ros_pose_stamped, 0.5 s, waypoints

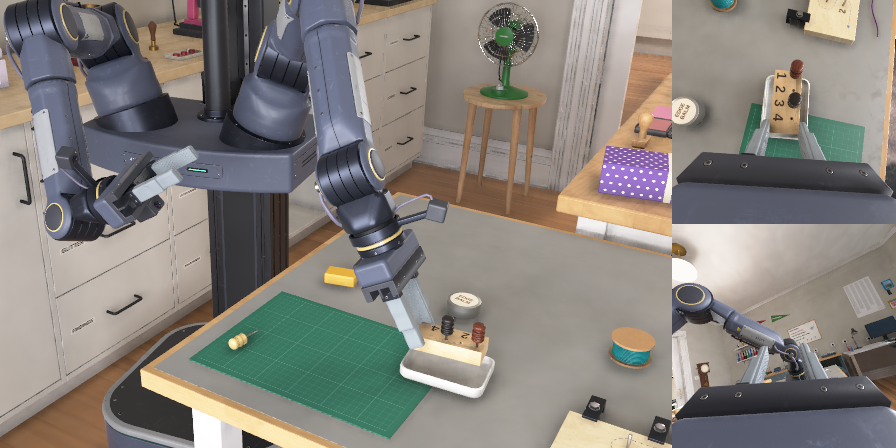R 529 233 1011, 6 86 51, 97 8 -24, 45. L 534 578 836, 4 47 -88, 100 -7 1, 39. Camera 1397 751 1376, -86 -29 -41, -33 94 2
right_pose: {position: {x: 0.5295, y: 0.2334, z: 1.0113}, orientation: {x: -0.404, y: -0.283, z: -0.547, w: 0.677}}
right_gripper: {position: 0.0445}
left_pose: {position: {x: 0.5344, y: 0.5782, z: 0.8358}, orientation: {x: -0.710, y: -0.661, z: -0.182, w: 0.163}}
left_gripper: {position: 0.0389}

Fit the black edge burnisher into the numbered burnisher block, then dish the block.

right_pose: {position: {x: 0.5293, y: 0.2335, z: 1.0117}, orientation: {x: -0.404, y: -0.283, z: -0.547, w: 0.677}}
left_pose: {position: {x: 0.5340, y: 0.5787, z: 0.8282}, orientation: {x: -0.708, y: -0.661, z: -0.185, w: 0.165}}
left_gripper: {position: 0.0000}
